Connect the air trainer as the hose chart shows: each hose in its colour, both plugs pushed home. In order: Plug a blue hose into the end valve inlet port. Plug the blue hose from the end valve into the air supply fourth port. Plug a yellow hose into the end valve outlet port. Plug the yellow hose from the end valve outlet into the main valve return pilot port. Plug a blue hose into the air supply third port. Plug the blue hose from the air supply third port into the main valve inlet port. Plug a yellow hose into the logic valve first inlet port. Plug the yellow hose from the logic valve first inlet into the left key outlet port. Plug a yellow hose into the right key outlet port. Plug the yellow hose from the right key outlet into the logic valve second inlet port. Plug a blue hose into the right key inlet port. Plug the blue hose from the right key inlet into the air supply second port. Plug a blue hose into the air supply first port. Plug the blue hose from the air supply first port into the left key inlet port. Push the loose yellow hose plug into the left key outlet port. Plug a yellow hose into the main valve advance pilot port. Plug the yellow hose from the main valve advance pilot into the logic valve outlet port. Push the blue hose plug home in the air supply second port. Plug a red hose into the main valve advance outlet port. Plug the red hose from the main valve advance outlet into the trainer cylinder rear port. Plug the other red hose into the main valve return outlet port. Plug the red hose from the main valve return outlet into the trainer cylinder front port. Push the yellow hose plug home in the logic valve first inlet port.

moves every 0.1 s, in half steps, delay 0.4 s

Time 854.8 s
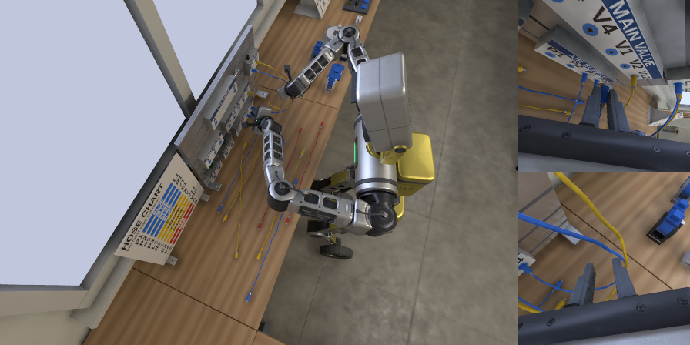C566 R517750466486576564588480543026e579694476 L477742427465555575529430565011e504698315

L479500509
L483500508
L483500508
L479500509
L473498511
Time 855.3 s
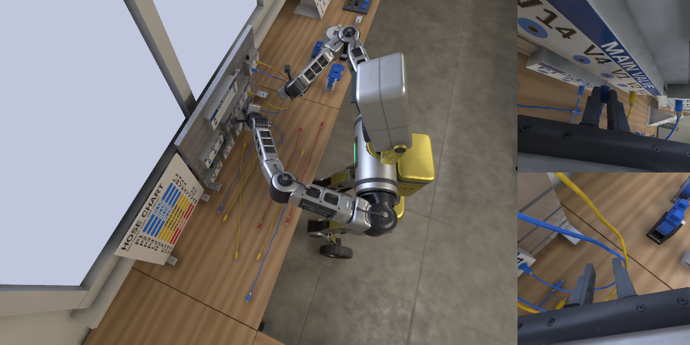C566 R517750466486576564588480543026e579694476 L468741431468557576529429565011e506699321

L467498513
L466496512
L472496507
L486494501
L496496495
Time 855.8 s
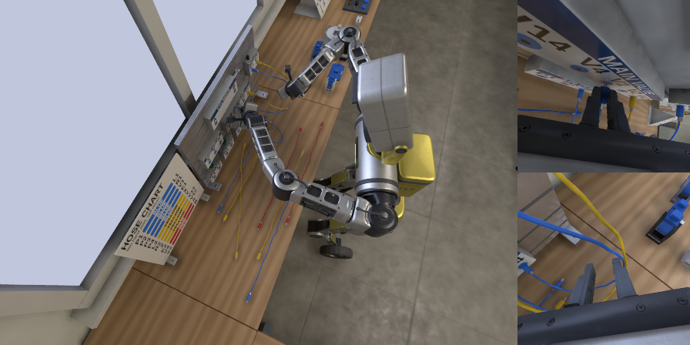C566 R517750466486575564588480543026e579694476 L467742432470558576528430565011e507701324

L499496496
hold
hold
hold
L499494493
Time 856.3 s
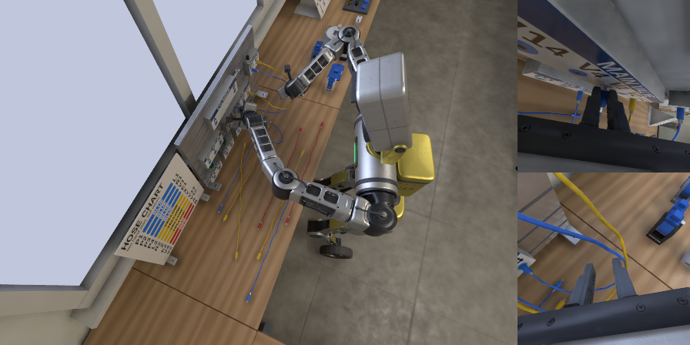C566 R517750466486576564588480543026e579694476 L466742433469557576529429565011e507701324

L508494491
L523496484
L542500482e492466473
R501500502 L553500476e490472467
L560500473e489486463
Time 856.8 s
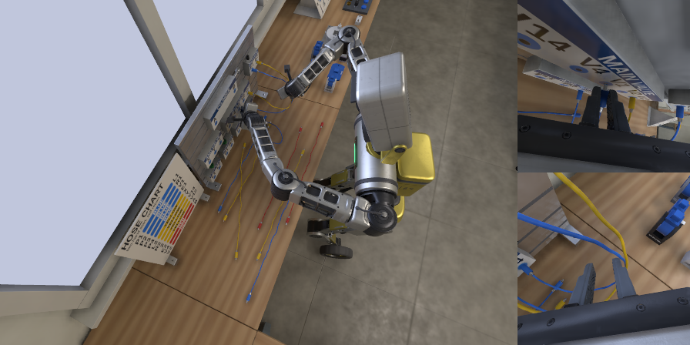C566 R517750466486576564588480543026e579694476 L466742432468556576529429565011e507701323

L562500472e490492467
L562500472e491498469
L562500472
L562500472
L561500475
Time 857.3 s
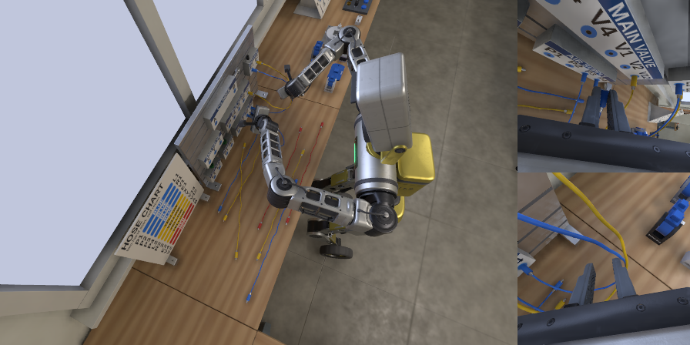C566 R517750466486576564588480543026e579694476 L479741426467556576529429565011e504695315

L560500476
L553500476
L545502480
L533502487
L518500494
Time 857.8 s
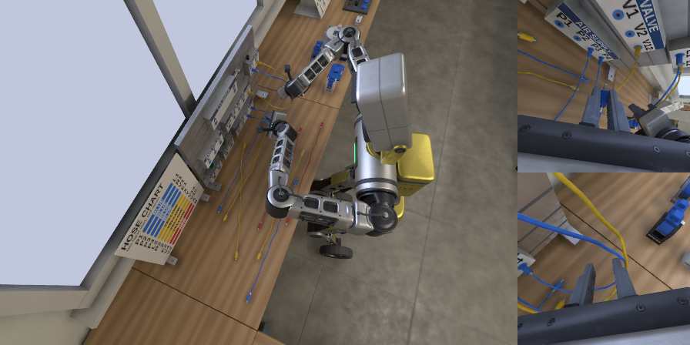C566 R517750466486576564588480543026e579694476 L496741418467556576529429565011e502696307

L494500502
L470500513
L441500526
L422500536
L413500541
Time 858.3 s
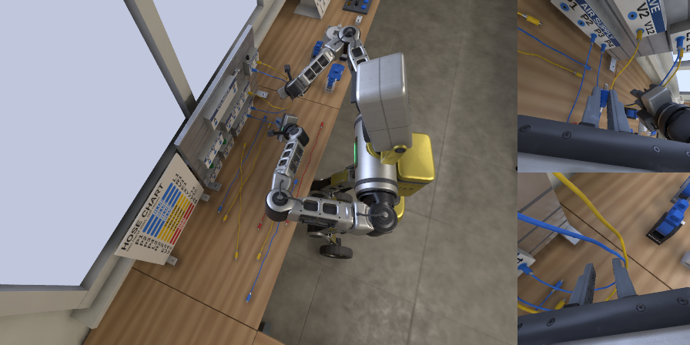C566 R517750466486576564588480543026e579694476 L505741415468556576529429565011e502697305

L416500538e510486535
L434498529e510484533
L456498519
L479500509
hold
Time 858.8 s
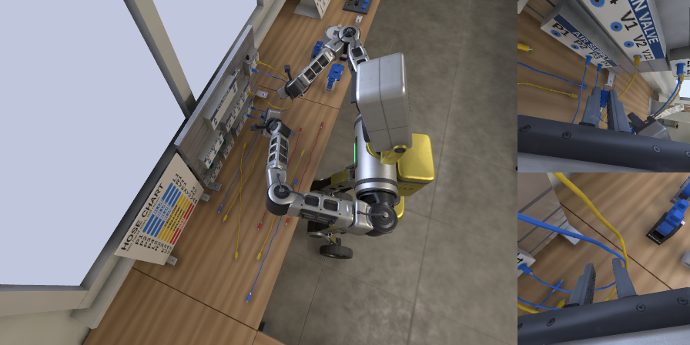C566 R517750466486576564588480543026e579694476 L487741423468557576528429565011e503696310

L500500500
hold
L500500497
L499506488496496501500
L497514477492490499500
L496524460484480500500
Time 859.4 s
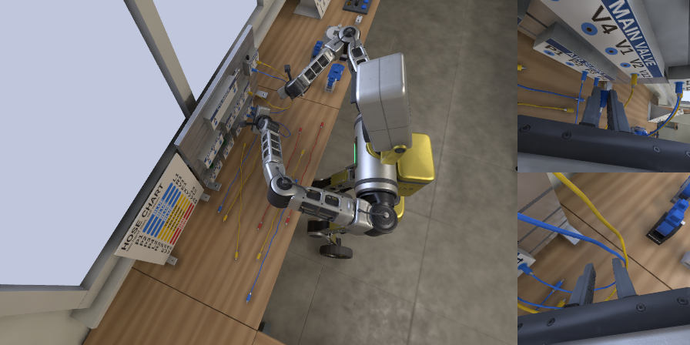C566 R517750466486576564588480543026e579694476 L478741427468556576529429565011e504694315

L494532444479474499500
L493536437477472500500
L494536434474472500500
L492536432474470500500
L492536432474470500500
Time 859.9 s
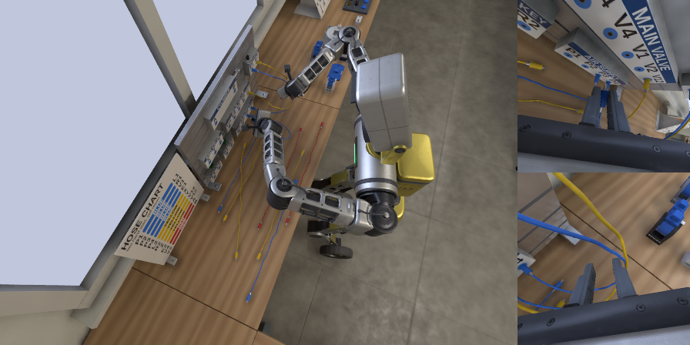C566 R517750466486576564588480543026e579694476 L478745420460563567521435573011e504693314

L495536432474470500500
L496536434473472498500
L496534434474472500500
L495534432476470499500
L498534433476470499500
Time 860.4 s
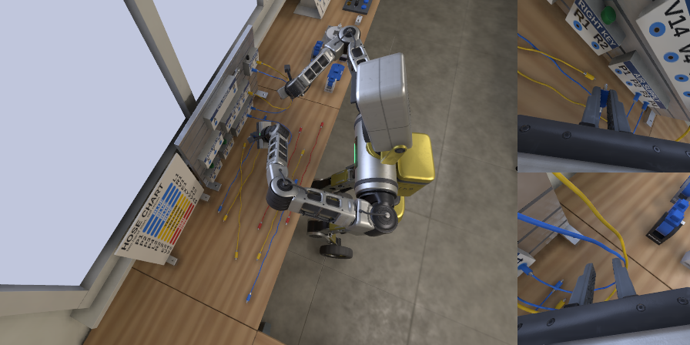C566 R517750466486576564588480543026e579694476 L476754403447574541501452588011e504690312

L498536433474470500500
L499540437474470500500
L498544443474472500500
L499550453476472499500
L502552463477474500500
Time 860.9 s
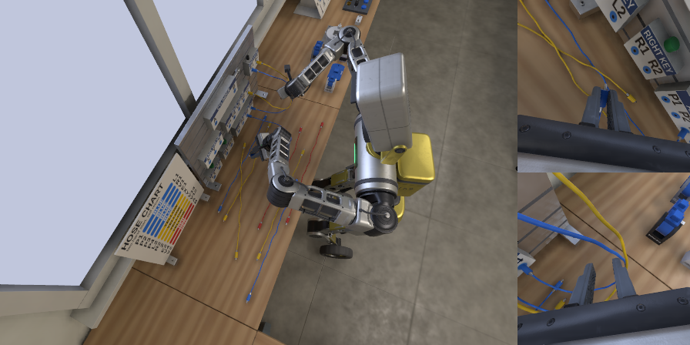C566 R517750466486576564588480543026e579694476 L475765383441580503472476593011e505691315

L501542479482480499500
L503528490489486499500
L502514496
L499504498498498501500
hold
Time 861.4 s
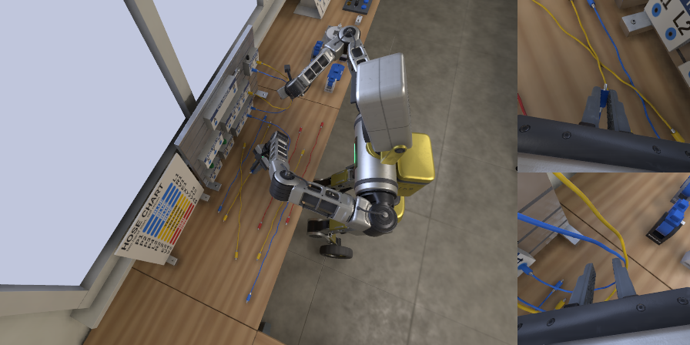C566 R517750466486576564588480543026e579694476 L475778369445578470449497586011e507699322

hold
L501508502e499514496
L501516502e499526496
L500526500e501530494
L499530498e502532499
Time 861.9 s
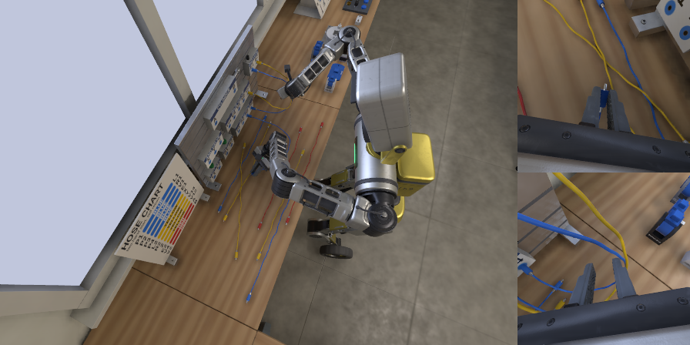C566 R517750466486576564588480543026e579694476 L475780369446576464445500583011e508703326

L500526500e503528500
L500518500e502520496
L500510500
L500504500500500500510
L500506500500500500505
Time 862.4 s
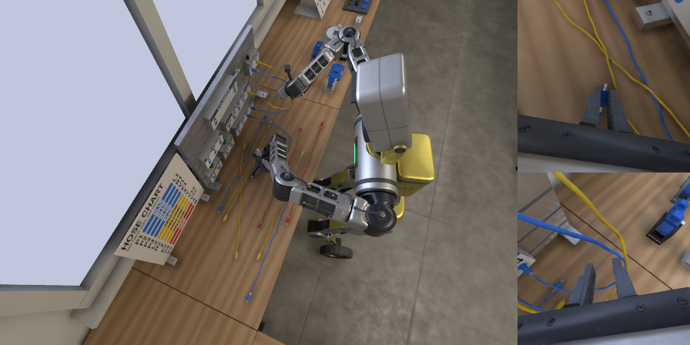C566 R517750466486576564588480543026e579694476 L475785369446576464445500583011e508709325

L500506500
hold
hold
hold
L501500502
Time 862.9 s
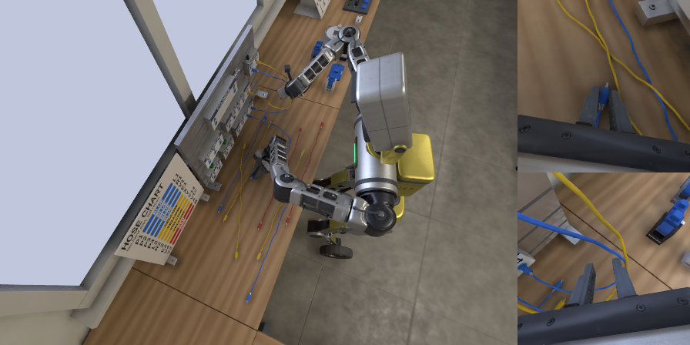C566 R517750466486576564588480543026e579694476 L475788369446576464445500583016e509712325

L504500502
L505500503
L505500503
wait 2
L500500500500500500484
hold
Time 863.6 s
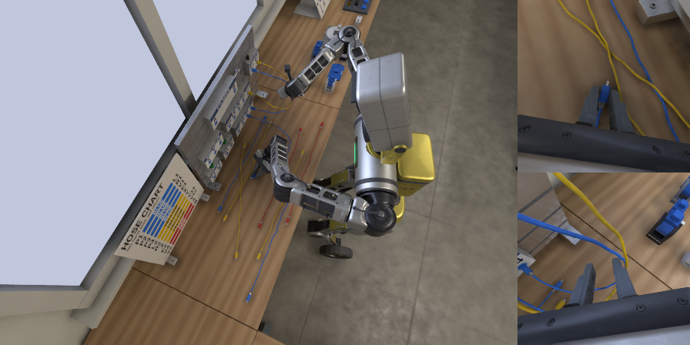C566 R517750466486576564588480543026e579694476 L476788369446576464445500583016e509712325

L500500500
hold
hold
hold
L500486503503502500500
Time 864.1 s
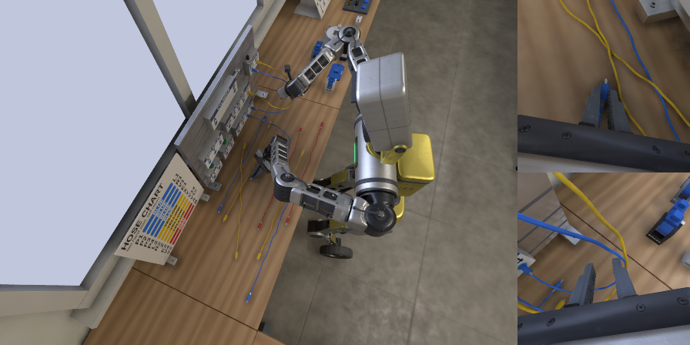C566 R517750466486576564588480543026e579694476 L476788369446576464445500583012e509712325

L499474506506504501500
L499464511513510500500
L498458520521516501500
L498454530527520502500
L500454538530522502500
L500456546530522502500
L501460550530524502500
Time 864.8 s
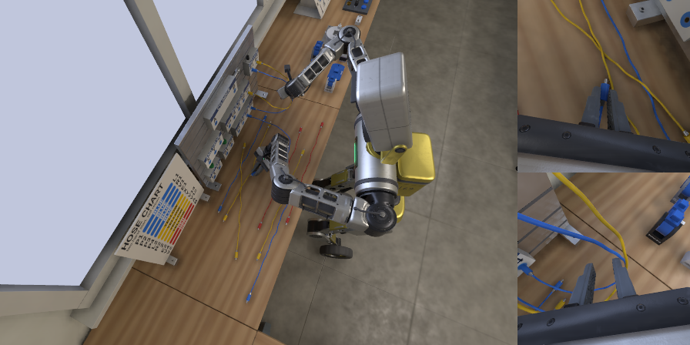C566 R517750466486576564588480543026e579694476 L476783371445578470448496585012e507708323

L499462554530524502500
L500464556531522501500
L502466557532522502500
L502466557531524504500
L503466556530524502500
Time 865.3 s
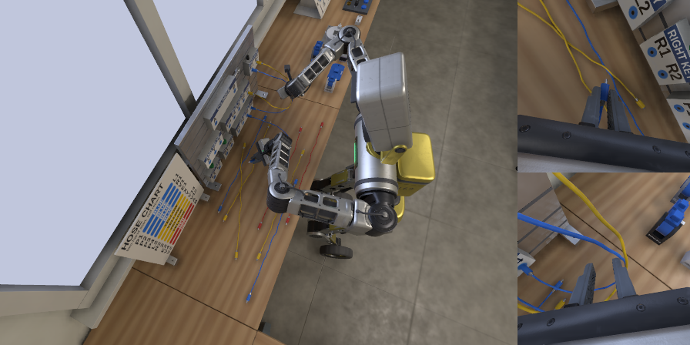C566 R517750466486576564588480543026e579694476 L476770383440580508469468590012e503700313

L503464556530524502500
L503464556531522504500
L503462556532522502500
L504462553531524501500
L504462553530524502500
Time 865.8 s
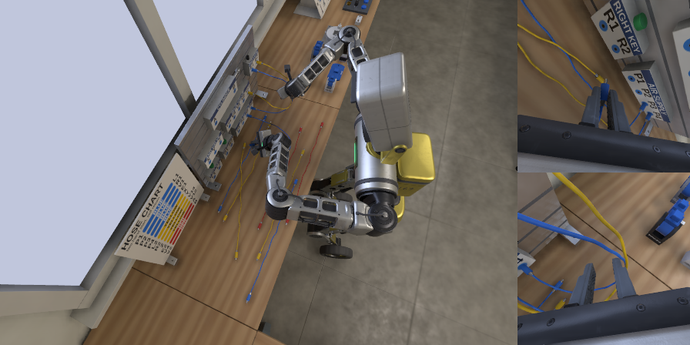C566 R517750466486576564588480543026e579694476 L476760399444571543489442581012e502699307

L505462555531522504500
L506462553531522504500
L506464549530522502500
L505466545527520502500
L505476532518514501500
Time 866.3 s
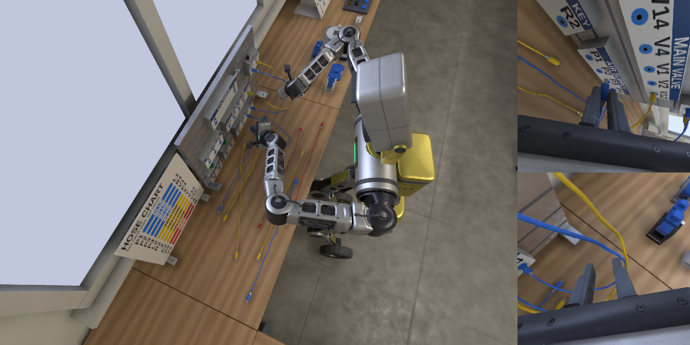C566 R517750466486576564588480543026e579694476 L477750414456553572506421562011e501704304

L504486518511508501500
L501492507
hold
hold
hold
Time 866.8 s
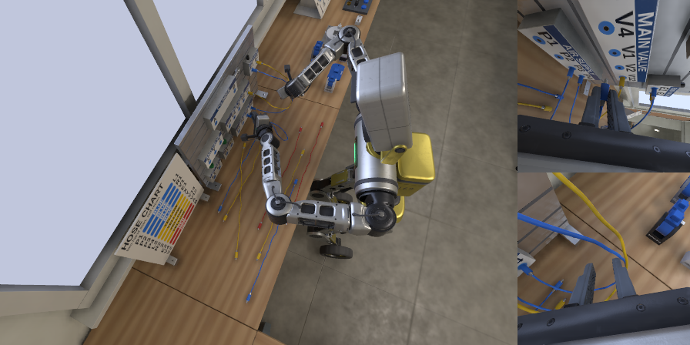C566 R517750466486576564588480543026e579694476 L479742425468534589516410540011e502711306

L487502506e502506506
L473502511e502500516
L467502516e503488523
L467500516e504482525
L470500513
L476500509500500500500
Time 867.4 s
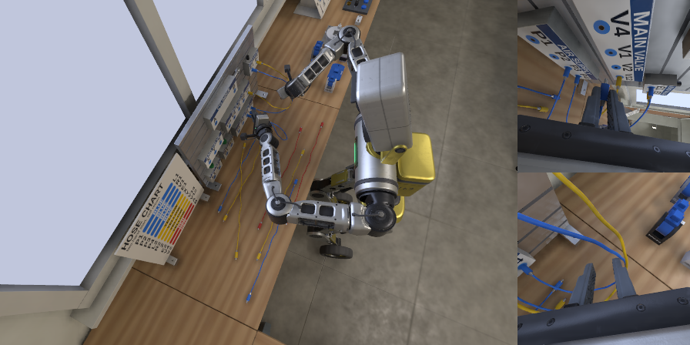C566 R517750466486576564588480543026e579694476 L478741426469533589517410539011e503712307

L487500506
hold
hold
L495500504
L488500507
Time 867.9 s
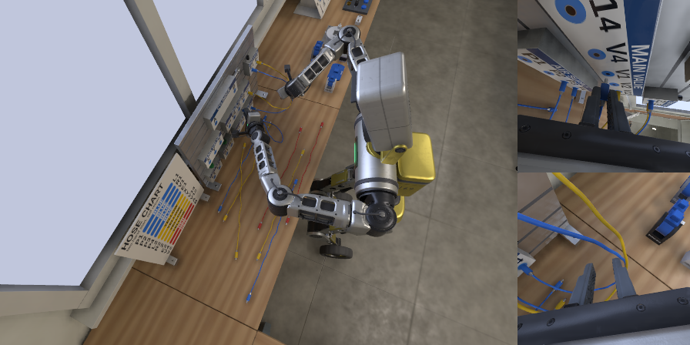C566 R517750466486576564588480543026e579693476 L469741430469533589517409539011e504708313

L491498505
L493500501
hold
hold
L491500502
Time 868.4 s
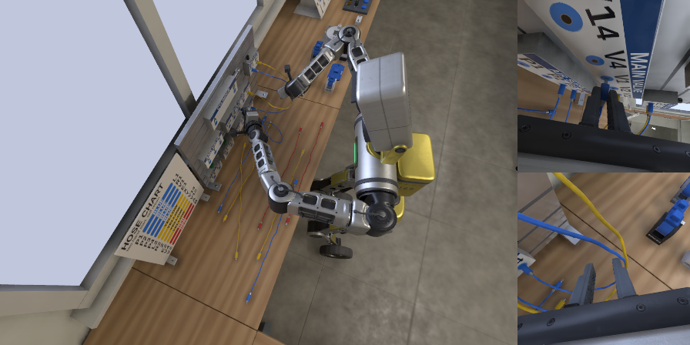C566 R517750466486576564588480543026e579693476 L468741431469532589517409539012e504706315

L487500503
hold
hold
L490500503
hold
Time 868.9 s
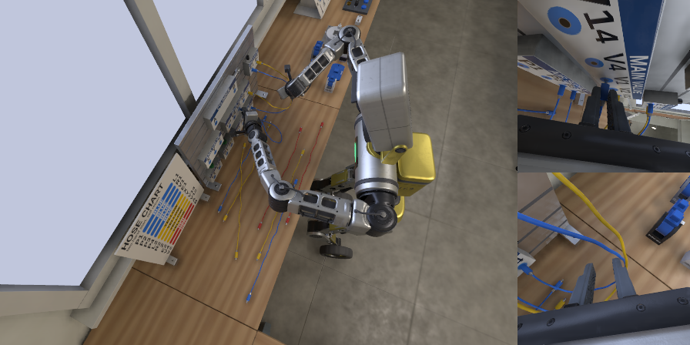C566 R517750466486575564588480543026e579693476 L467741431470533590517409539011e504705315

hold
L489502506499502498500
L485502507499504498500
L478502507500502500500
L472500509
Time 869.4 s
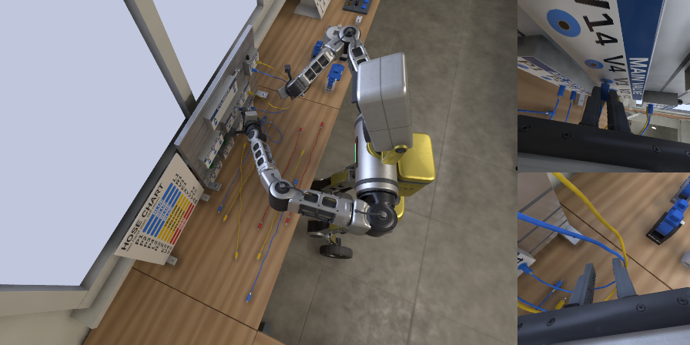C566 R517750466486575564588480543026e579693476 L467741431470533590517409539011e504705316

hold
hold
L484500500
L492498496
L493498495
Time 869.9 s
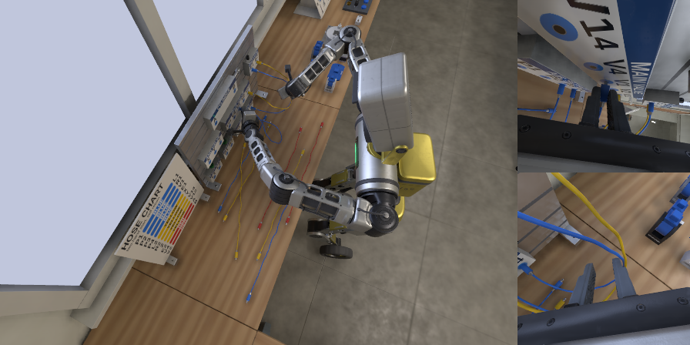C566 R517750466486575564588480543026e579693476 L467742432475534591517409538012e506699320

hold
hold
hold
hold
hold
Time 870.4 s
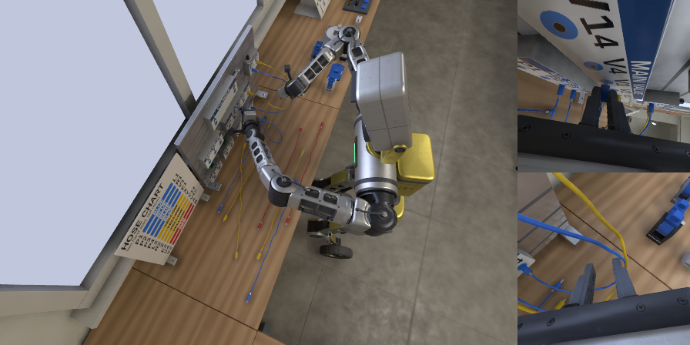C566 R517750466486576564588480543026e579693476 L467742432474533590517409538012e505701318

hold
Le498504494
Re500502500 Le496520488
Le496532485
Le498542484
L493498495e499550486
Le503554485
Le507560489
Le509556495
